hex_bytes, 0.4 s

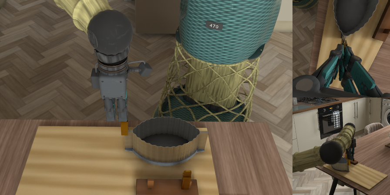R -64 559 528, 0 100 0, -2 0 -100, 3. Camera 710, 1 69 72, 100 -2 0

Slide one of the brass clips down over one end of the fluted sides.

80080182E800800800FF9
